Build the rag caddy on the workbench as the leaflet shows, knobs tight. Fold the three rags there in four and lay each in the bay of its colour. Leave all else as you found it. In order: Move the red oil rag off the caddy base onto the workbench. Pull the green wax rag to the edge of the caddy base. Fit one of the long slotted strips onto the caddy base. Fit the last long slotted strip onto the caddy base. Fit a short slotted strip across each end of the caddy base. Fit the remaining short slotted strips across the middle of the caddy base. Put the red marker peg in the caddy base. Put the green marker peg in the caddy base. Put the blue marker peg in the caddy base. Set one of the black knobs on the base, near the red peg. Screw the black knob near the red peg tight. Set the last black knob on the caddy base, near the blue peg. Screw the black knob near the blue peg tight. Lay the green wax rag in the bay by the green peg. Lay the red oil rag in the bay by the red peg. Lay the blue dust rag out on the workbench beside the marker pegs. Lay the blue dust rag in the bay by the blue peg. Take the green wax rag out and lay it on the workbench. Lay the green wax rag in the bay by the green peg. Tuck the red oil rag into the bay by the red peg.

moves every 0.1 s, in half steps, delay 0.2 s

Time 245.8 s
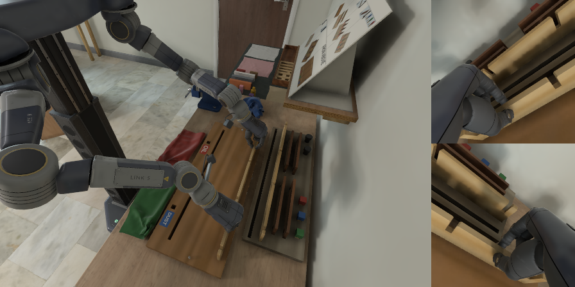C548 R513661317505600498594495466000t515538623i516556624m506545563r490543556l478542551e416581303 L541661395505600498406506534000t516462623i516444625m507455563r490457556l478458551e470620470

Rt504518493
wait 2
R497508503e501498501 L497508500
R497504503e506496502 L497504500
R497502503 L497500500
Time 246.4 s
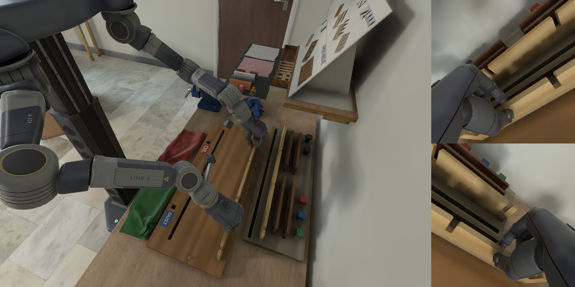C548 R513661317505600498594495466000t516538623i516556624m506545563r490543556l478542551e416581303 L541661395505600498406506534000t516462623i516444624m507455563r490457556l478458551e470620470

R497498503 L497498500
R496496502 L496494502
R497492503 L496492502
hold
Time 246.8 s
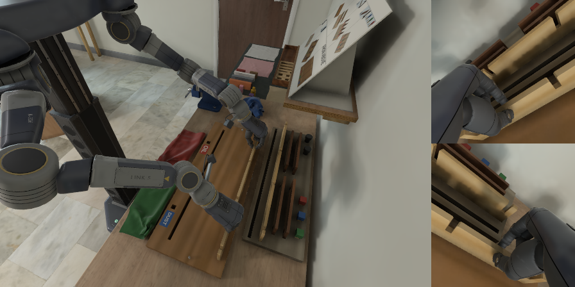C548 R513660317504600498594495466000t516538623i516556624m506545563r490543556l478542551e416580303 L541661395505600498406505534000t516462623i516444625m507455563r490457556l478458551e470620471

hold
hold
hold
R497500503 L499500501t503481492
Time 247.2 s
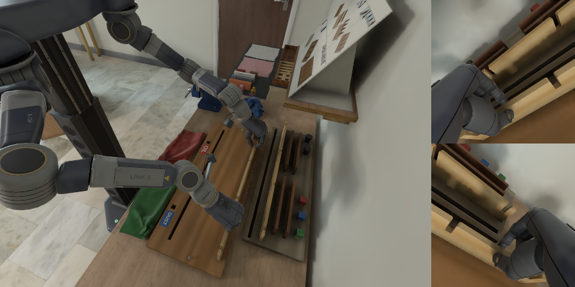C548 R513660317504600498594495466000t516538623i516556624m506545563r490543556l478542551e416580303 L541660395505600498406505534000t516462623i516444625m507455563r490457556l478458551e470620471

R497504503 L499502501
R497506503 L497504500
R499504501 L497504500
R497506503 L497504500
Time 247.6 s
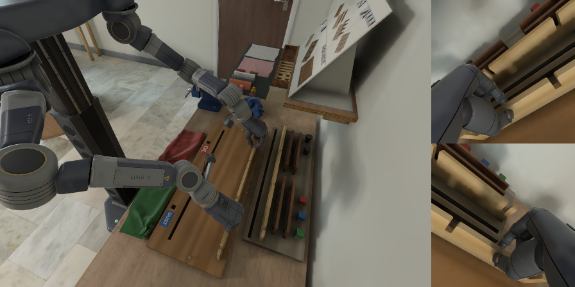C548 R513660317504600498594495466000t516538623i516556624m506545563r490543556l478542551e416580303 L541660395505600498406505534000t516462623i516444625m507455563r490457556l478458551e470620471

R497508503 L497508500
R499510501 L497510500
R499512501 L497512500
hold
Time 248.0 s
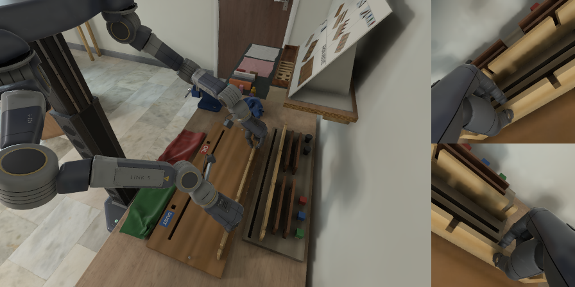C548 R513661317505600498594495466000t516538623i516556624m506545563r490543556l478542551e416581303 L541661395505600498406506534000t516462623i516444625m507455563r490457556l478458551e470621471

hold
R499510501 L497508500
R497506500 L497506500
R496502502 L497502500
R497500503 L497500500
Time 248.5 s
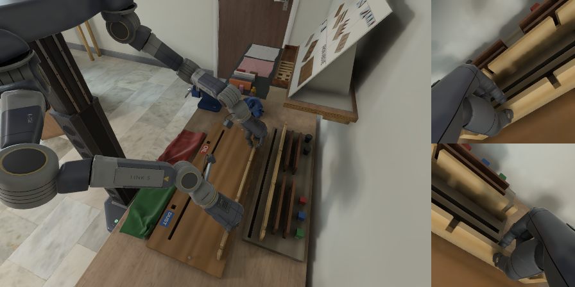C548 R513661317505600498594495466000t516538623i516556624m506545563r490543556l478542551e416581303 L541661395505600498406506534000t516462623i516444625m507455563r490457556l478458551e470621470

hold
hold
Rt503514495i503486495 L496500502t503486495i503515494
Rt501505499i501495499 Lt501495498i501505498
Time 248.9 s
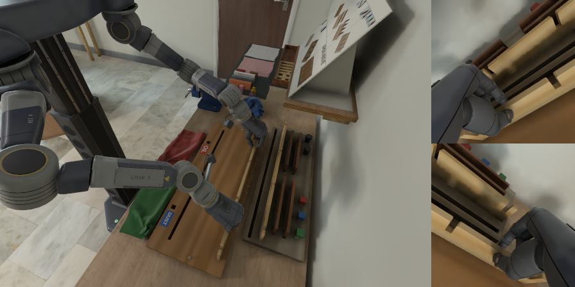C548 R513660317504600498594495466000t516538623i516556624m506545563r490543556l478542551e416581303 L541661395505600498406505534000t516462623i516444625m507455563r490457556l478458551e470621471

Rt500499500i499501500 L497500500t500501500i500499500
Rt500498500i499502500 Lt500502500i499498500
Rt500497500i499503500 Lt500503500i499497500
Rt500496500i499503500 Lt500504500i499497500
Rt500497500 Lt500505500i499496500m500501505r500502504l501502503
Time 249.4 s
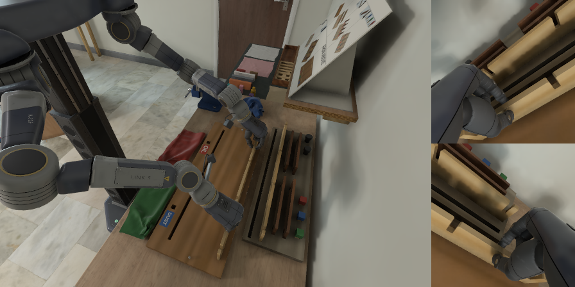C548 R513661317504600498594495466002t516535624i516558625m506545563r490543556l478542551e416581303 L541661395505600498406505534001t516464623i516441625m507455563r490457556l478458551e470621471

Rt500497500i500502500m500499504r500498504l500500502 Li499496501m500501504l500501503
Rt500497500i500503500l500499503 Lt500503501m500501507r500502506l500501504
Rm500499508r500498507l501498506 Lr500500504l500501502
Rt500498501i500502501m500500505 Lm500499504r500500504l500500502
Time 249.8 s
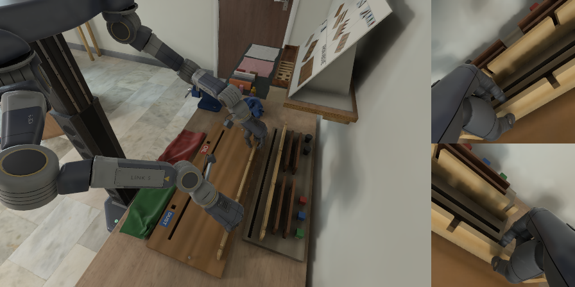C548 R513661317504600498594495466007t515531624i516562625m506544565r490542558l478541552e416581303 L541661395505600498406505534008t516469623i515436626m507456566r490459559l478459554e470621471

Rm500501504r500500504l500500503 Lt500501500m500500502l501502503
R497498500m500500502r500500502l500500502 Li500500499m500500502r500500502
Ri499500499m500500502r500500502 Lm500500502r500500502l501501503
Rm500500502 Lm499500502
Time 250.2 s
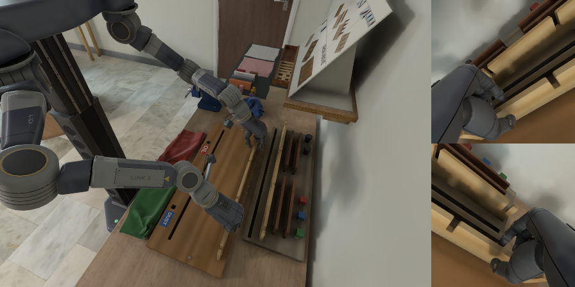C548 R513661317504600498594495466011t515529624i516564626m506544571r490541564l478540558e416581303 L541661395505600498406505534010t515471624i515436626m507456572r490459564l478461558e470621471

Rm500500502r500500501l500500501
Lm500500501
Lr500501500
L499498504
hold
L499500501
hold
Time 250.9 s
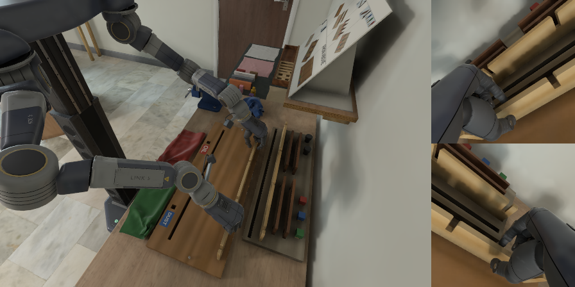C548 R513661317504600498594495466010t515529625i515565625m507544574r490540566l478540559e416581303 L541661395505600498406505534010t515471624i515436625m506456574r490460566l479461560e470621471

hold
R499484501 L499484501
R500470503e503480500 L499468501
R507460507e510472504 L507458507
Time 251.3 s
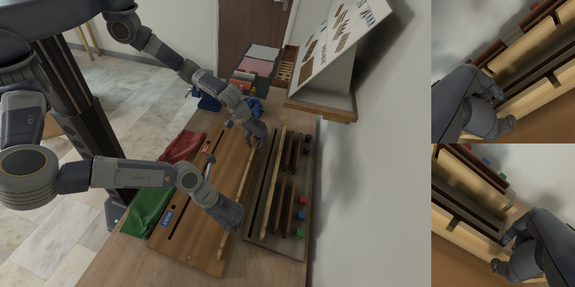C548 R513661317504600498594495466010t515529625i515565625m507544574r490540566l478540559e416581303 L541661395505600498406505534010t515471624i515436625m507456574r490460566l479461560e470621471

R516458512 L518458510
R534472516 L534474516
R549490523 L548492521
R555500525 L555498525
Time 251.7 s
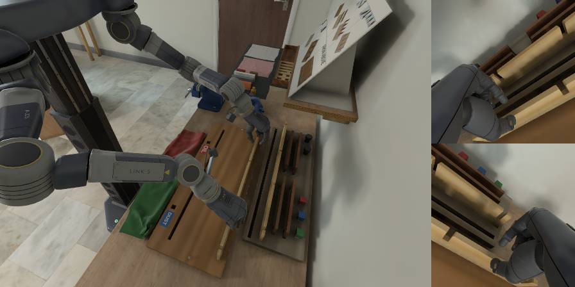C548 R516652318505600498594495466010t515529625i515565625m507544574r490540566l478540559e419575304 L544652396505600498406505534010t515471624i515435625m507456574r490460566l479461560e473616471

R555498525 L554500527
R552498525 L552498525
R551498524 L551496524
R551498524 L551496524
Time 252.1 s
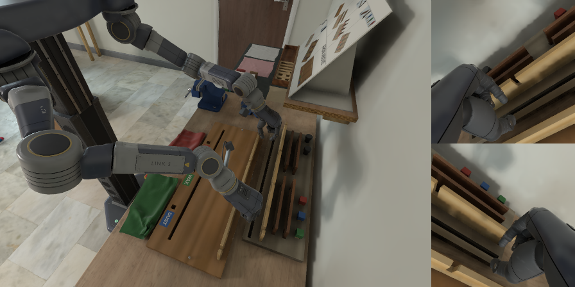C548 R528652323504600498594496466010t515529625i515565625m507544574r490540566l478540559e430579313 L557652402504600498406504534010t515471624i515435625m507456574r490460566l479461560e477612469

R551498524e547514558 L552498522
R552502522e549514568 L551502524
R548506521 L547508523
R528516514 L528516514
